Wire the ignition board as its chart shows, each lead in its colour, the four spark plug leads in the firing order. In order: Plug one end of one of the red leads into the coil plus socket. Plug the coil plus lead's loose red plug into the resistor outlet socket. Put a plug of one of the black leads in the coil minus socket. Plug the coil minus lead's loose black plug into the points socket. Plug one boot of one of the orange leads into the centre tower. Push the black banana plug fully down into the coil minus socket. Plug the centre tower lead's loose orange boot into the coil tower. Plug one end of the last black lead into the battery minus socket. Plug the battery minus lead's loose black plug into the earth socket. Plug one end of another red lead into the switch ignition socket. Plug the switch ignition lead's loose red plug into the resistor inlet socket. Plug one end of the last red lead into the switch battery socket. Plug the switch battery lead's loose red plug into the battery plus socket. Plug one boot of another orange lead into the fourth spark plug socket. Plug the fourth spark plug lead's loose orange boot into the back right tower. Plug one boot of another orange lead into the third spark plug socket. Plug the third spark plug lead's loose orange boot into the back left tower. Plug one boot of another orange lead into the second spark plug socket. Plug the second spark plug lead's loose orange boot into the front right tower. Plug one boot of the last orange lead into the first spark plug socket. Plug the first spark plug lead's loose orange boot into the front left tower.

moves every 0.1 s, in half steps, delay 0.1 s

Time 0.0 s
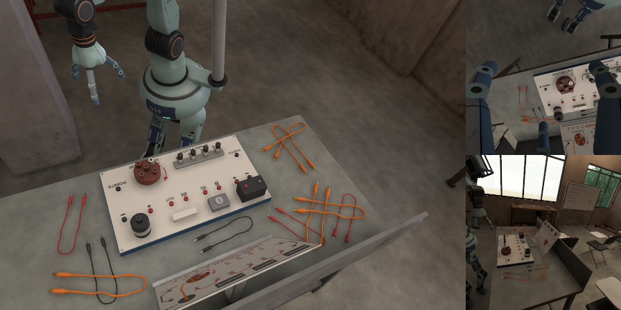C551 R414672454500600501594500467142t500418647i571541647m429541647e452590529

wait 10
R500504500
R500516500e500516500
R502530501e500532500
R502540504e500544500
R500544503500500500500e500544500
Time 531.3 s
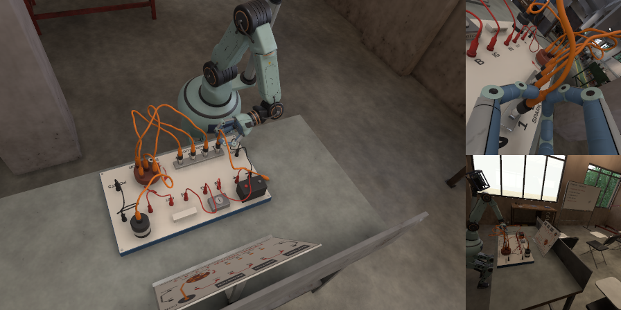C551 R512727453416523451446477581009t500485634i508508630m496510631e534636513

R500512503
R500514503
R499514502t500526478i476483474m520481473
R499516502
R500520503
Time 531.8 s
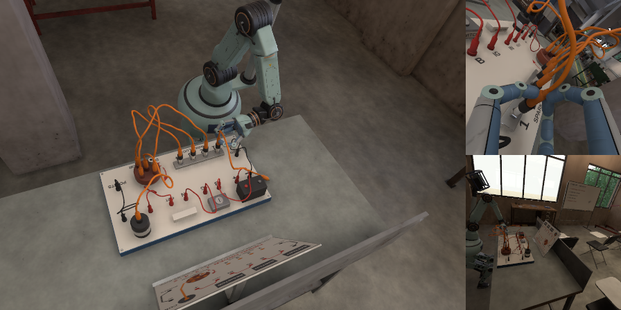C551 R512728453416523451446478581009t500485634i509508631m497510631e536637512

hold
R499518502
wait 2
R499514502t500525480i476483476m519484476
R499510502t500515489i486489489m509491488
R499504502t500501496i501498499m494500498
R499498502t500498498i506500501m490501501
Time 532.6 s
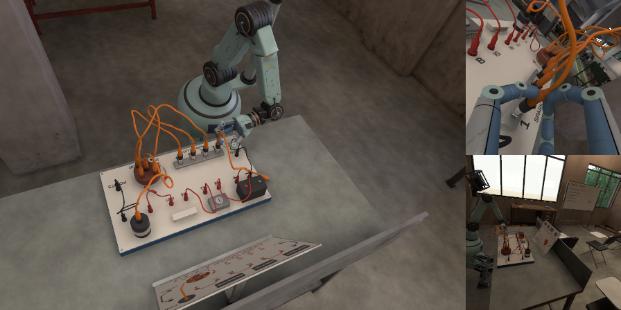C551 R512728453416523451446478581010t500485634i509509631m498510631e536637512

R499496502t500494498i510502502m486504501
Ri511502503m488500502
R502496501t500495499i511503502m492500501
R504496501i509503502m495500501
R514494508t500499501i504502501
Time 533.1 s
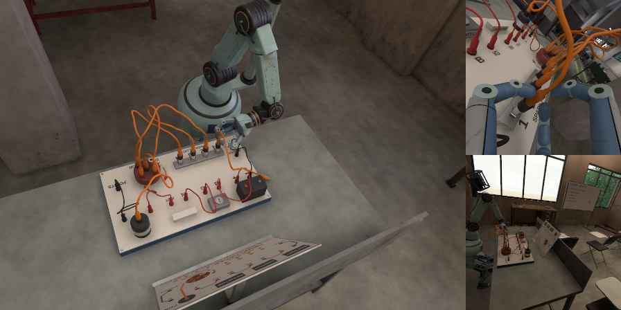C551 R512727453416524451446477581027t500478632i519511633m482511632e535636513

R524490515t500499501i499500500m498501500
R537486520
R544482525t500499500i498500499m499501500
R538484523
R526490515m499500500
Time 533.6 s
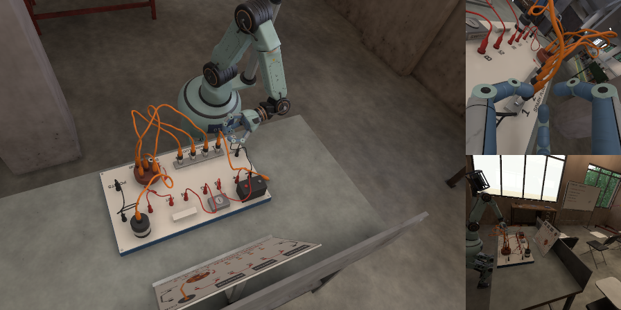C551 R519724458416524451446477581032t500476633i522512633m480512632e536635515

R514494508
hold
hold
hold
R513496500
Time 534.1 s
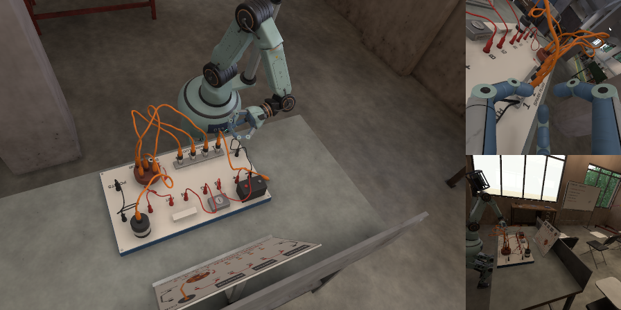C551 R523723460416524451446477581033t500476633i521512632m479512633e536635517

R527490498498502496500
R542490494492504487500
R555492486484508478500
R565496476477514468500
R571500468471518458500
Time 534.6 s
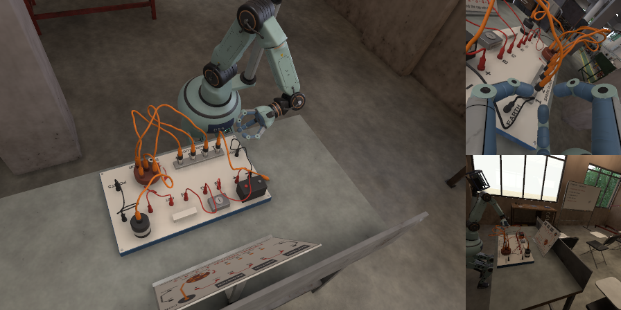C551 R534721458417530453448491585033t500476633i521512632m479512633e537635517

R572506461466522452500
R571512456464526448500
R568522453464528448500
R564530451464532448500
R557542448466536452500
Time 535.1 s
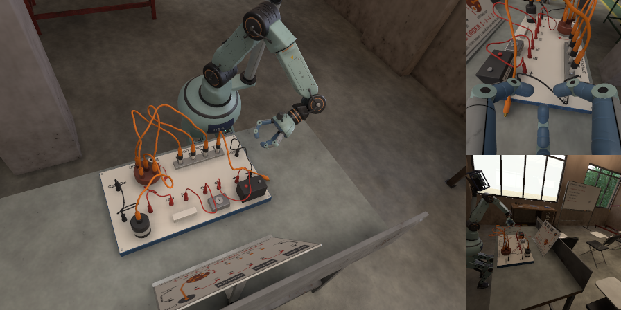C551 R554725447426553458477539589033t500476633i521512632m479512633e543639513

R551552446469538454500
R543554450474536461500
R532548457478532469500
R521536468484524478500
R514524481489514484500
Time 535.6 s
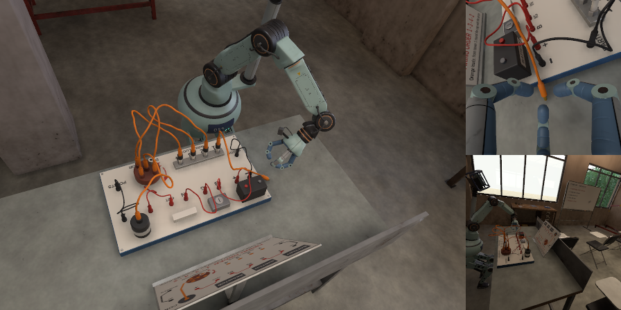C551 R566738434435568467524560576033t500476633i521512632m479512633e551648502

R506512492494506491500
hold
R500500500500500500500
hold
R498502499
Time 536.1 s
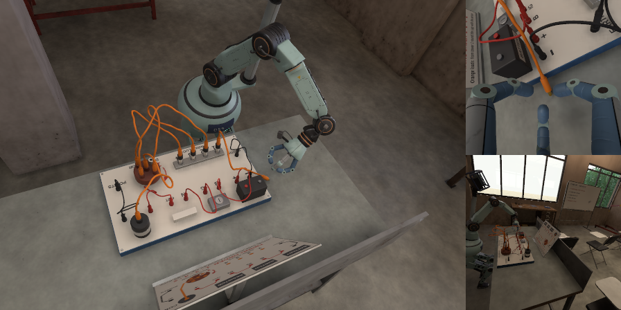C551 R567741432437570467531562572033t500476633i521512632m479512633e552650500

R489516494494500498500
R479532484488502493500
R471546476483504490500
R468552476480504487500
R476540482486502492500
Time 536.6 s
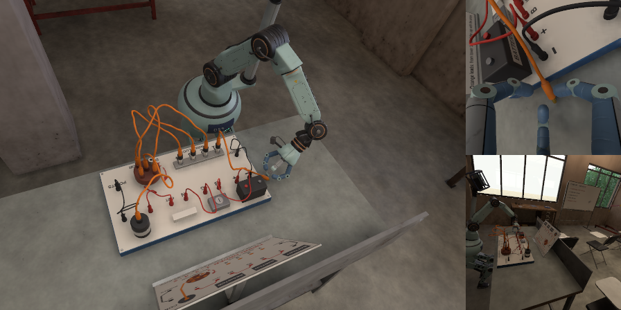C551 R562749428440570461536567565033t500476633i521512632m479512633e551650499

R486522489494500498500
R494510495498500499500
hold
hold
R502496501498504503500
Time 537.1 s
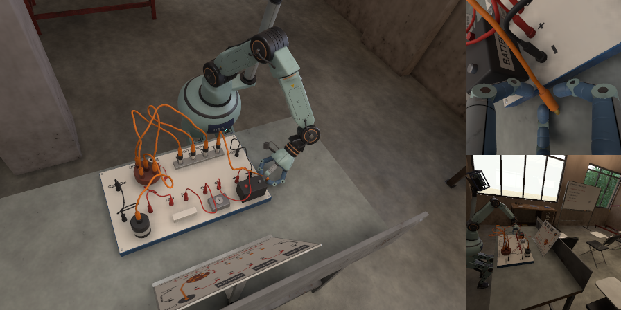C551 R559753426442570458539569562033t500476633i521512632m479512633e551651497

R502494501498506506500m501500500
R502496501499506504500t500503499i497498499m503498499
R500502500t500503500i497498500m503499500
Rt500503499i497498498m503498498
Rt500499500i500500501m500500501
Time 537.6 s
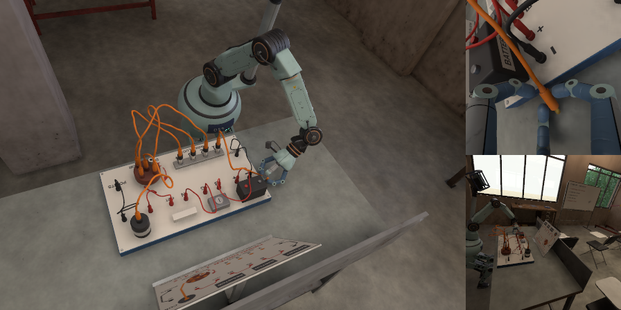C551 R560753426438568460539570559028t500478632i519511632m481511632e552652496

Rt500501499i497498499m503498499
Rt500503501i497498501m503499501
Rt500502500i497499499m503499499
Rt500504498i494497497m506497497
Rt500506496i492495494m509495494
Rt500505497
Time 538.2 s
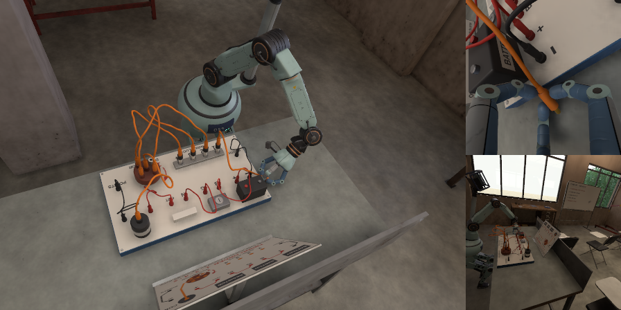C551 R560753426438568460539570559021t500481632i515509631m484509631e552653496

Rt500505498i492496495m507497496
Rt500504499m506499497
Rm506500498
Ri492495496
Rm507500497
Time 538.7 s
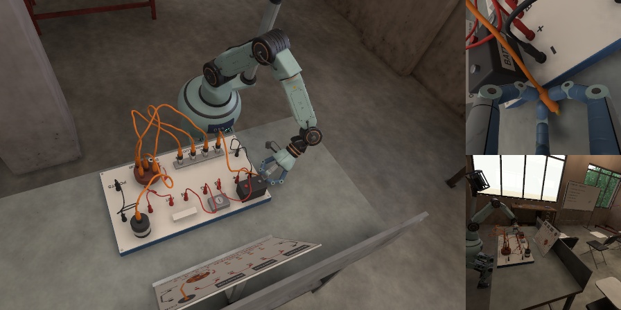C551 R560753426438568460539570559014t500485630i514508630m487505630e552653496

hold
hold
Rm507501497
hold
hold
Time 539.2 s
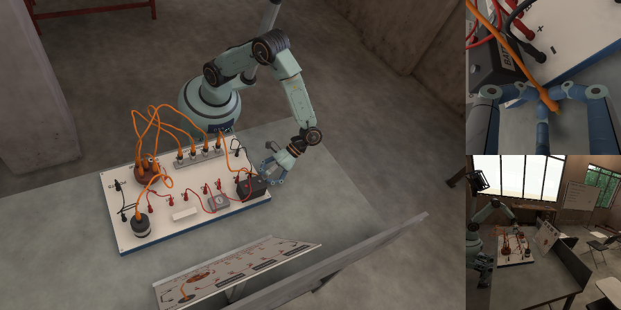C551 R560753426438568460539570559014t500485630i514508631m488505630e552653496

Ri491494495
R500498500
R500494500m507502497
R500488500m507502496
R500484500
R500480500
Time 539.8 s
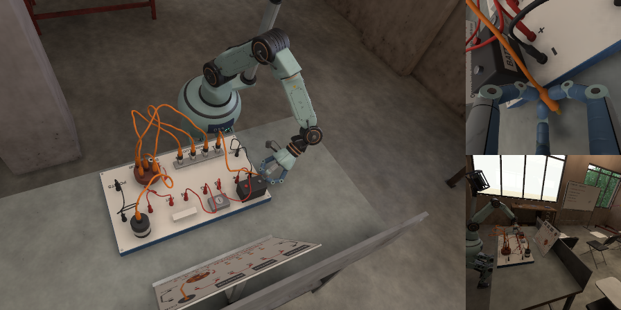C551 R560751426438568460539570559014t500485630i515508631m488506631e552652497

R500476500i492495495
R500476500
R500478500
R500482500m507502497
R500488500t500502499
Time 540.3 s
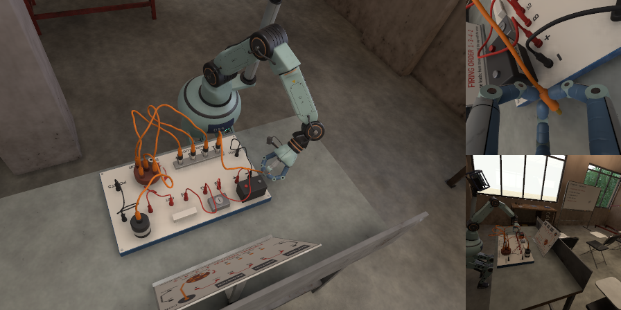C551 R560745426438568460539570559014t500485630i515508631m488506630e550649499

hold
Ri491494494
hold
Rm507503496
Ri491495494
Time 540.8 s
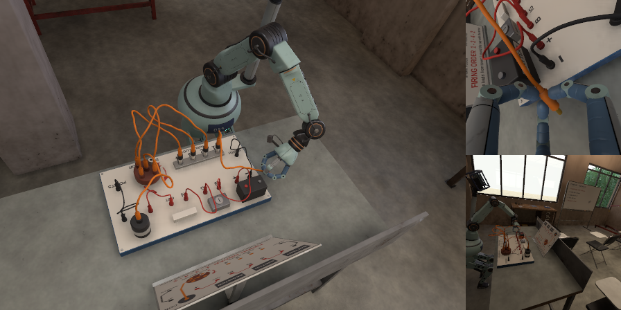C551 R560744426438568460539570559014t500485631i515508631m488506631e549649499

R500494500498500499500t500506496i486492490m512500493
R497482500496504495500t500508494i483490486m515498490
R494462498494508491500t500508494i482490486
R488440496488514486500t500508495
R482422494484522481500i483491488
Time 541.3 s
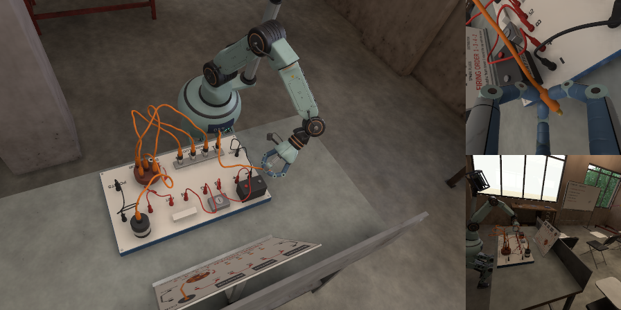C551 R559740426440569460543570556013t500486630i515508630m489506630e547646501

R475408494482530474500
R470402493481538468500
R466402492481546466500
R462406491484550465500
R458410489484552465500
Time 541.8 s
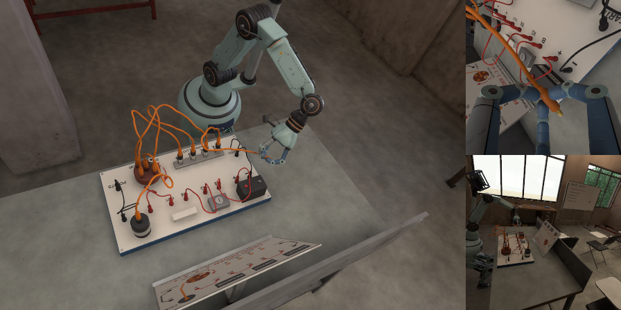C551 R552715424447578465574562526013t500486630i515508630m489505630e535638510

R456414489484552465500
R452418491485552464500
R448426493485554464500t500507495m514500491
R445436496486554465500
R441446498489554464500
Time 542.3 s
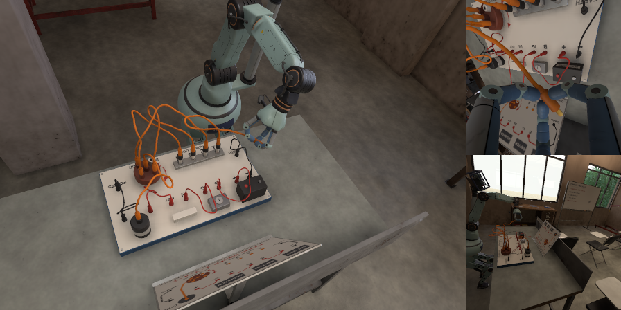C551 R540693422462589476591532475013t500486630i515508630m489506630e527634515

R436452499489556464500
R433458500490556467500
R432460501491556468500
R430462503491556466500
R431464506491556466500
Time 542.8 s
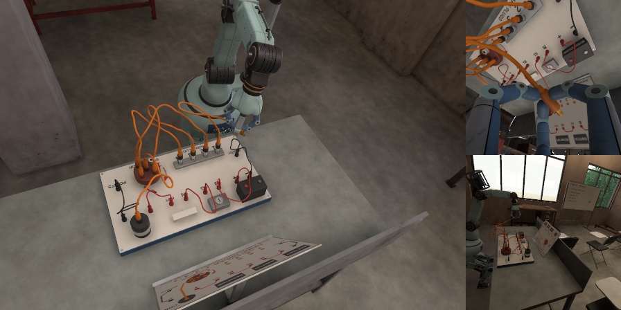C551 R523680422482597482570499429013t500486630i515508630m489506630e522632518

R430466510491556466500
R428474516492556467500t500506496m514501492
R428480526492556467500
R428488533492556467500
R430492537492556467500
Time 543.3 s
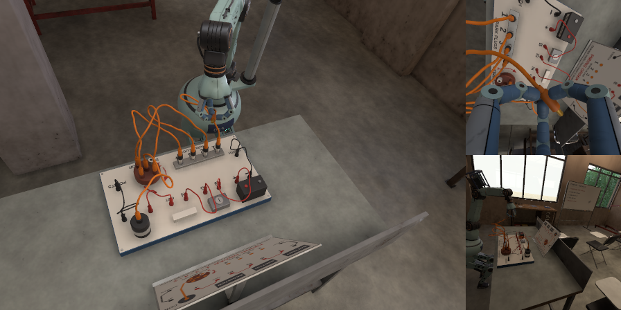C551 R505672426505597477519477405013t500486630i515508630m489506630e519630523

R430496540494556465500
R432498541494556465500
R434498541492556467500
R449498532492544474500
R475500516495522486500
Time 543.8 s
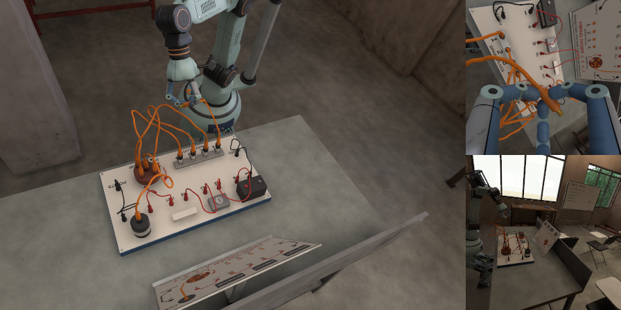C551 R486670436521591463459473413013t500486630i515508630m489506630e521629530

Rm514502492
hold
hold
R471500518495522486500
R445500536490546470500
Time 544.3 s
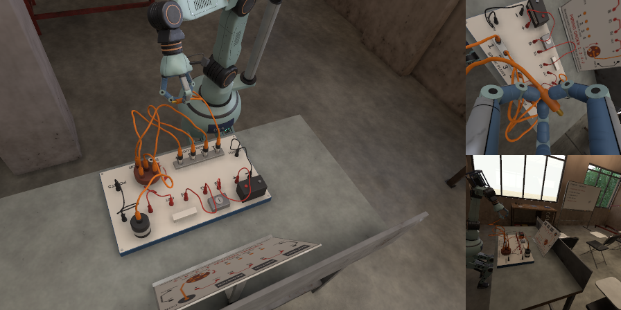C551 R483670438522588459449474418013t500486630i515508630m489506630e522629531

R436504545488554463500
R438512546488554463500
R440518547486554462500
R441520548487552460500
R439524552487552460500
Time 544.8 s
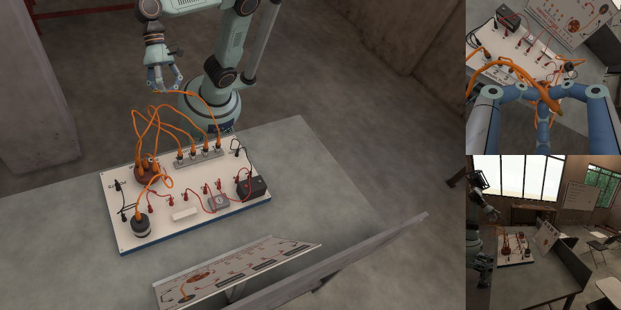C551 R467672449525574438412491454013t500486630i515508630m489506630e526629532

R440526553484550461500
R444526551482550461500
R443528550481550458500
R445536544481544458500
R447550538482542457500
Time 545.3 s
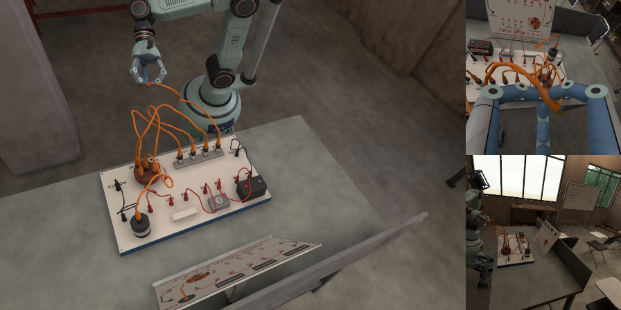C551 R451678462515554417403525499013t500486630i515508630m489506630e525629530

R450568527483536452500
R455582516484530448500
R460594503487522448500
R467602490490514450500
R478602476494500455500
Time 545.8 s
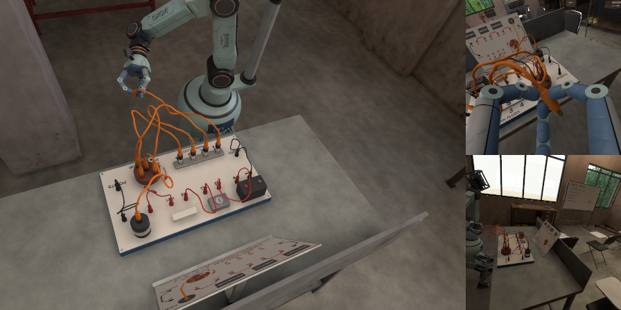C551 R437697468508535407429567520013t500486630i515508630m489506630e506629527

R491594466495490464500
R499576462496484472500
R505556464497482480500
R506540472498484486500
R504526481499488492500
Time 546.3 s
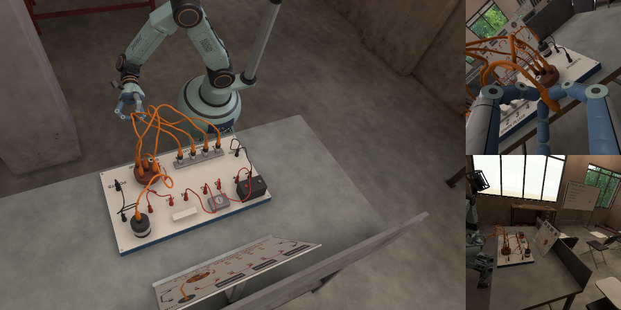C551 R435719459526526407453588511013t500486630i515508630m489506630e476638519

R504512491
hold
hold
hold
R500510497
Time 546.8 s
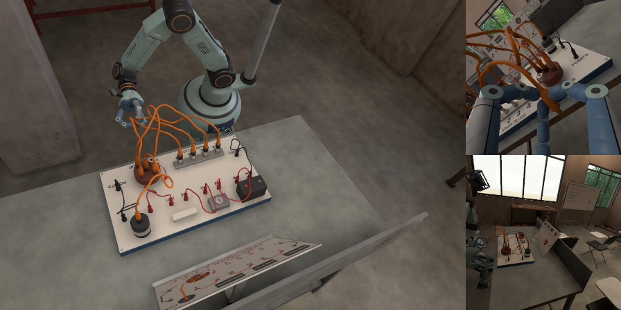C551 R436723456532524408456589508013t500486630i515508630m489506630e471641517

R500522493501500498500
R504532485500500497500
R509536474500502497500
R516528459500506497500t501505496i482491487m513502492
R524516448501506498500
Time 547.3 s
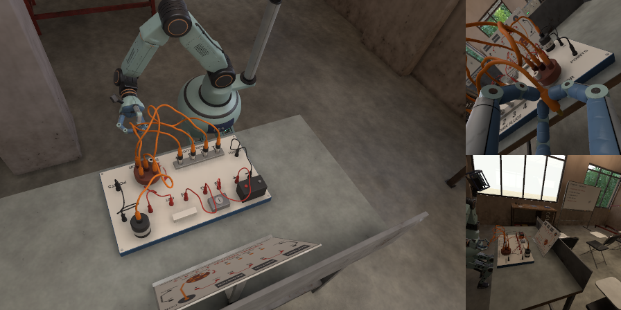C551 R437729453532524408457590508013t500486630i515508630m489506630e468645514

R528504443500508500500
R529494444500510500500
R528484449500514500500
R528476453500518500500
R527474458500520500500
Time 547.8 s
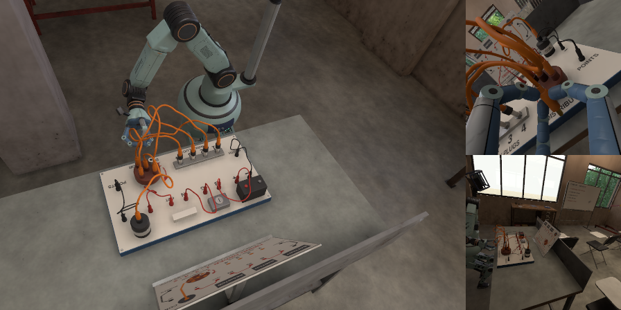C551 R444730438524523406459590512013t500486630i515508630m489506630e476643508

R526478462500520500500
R525486464500520500500t500511494i481490488m515492489
R524492465500518500500
R521496468500516500500
R519498472500516500500t500511493i481487487
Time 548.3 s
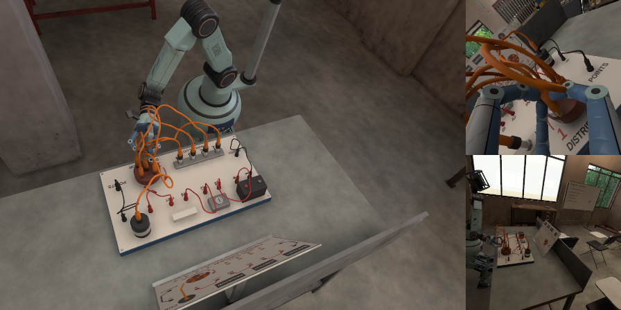C551 R450725428506524403462590519010t500488630i514510631m490502630e491638507

R516500479500512500500t500509494i484487489m513498491
R511498486500508500500t500506496i488487492m510501494
R503500492
R502500497m511502494
R500500500t500507496
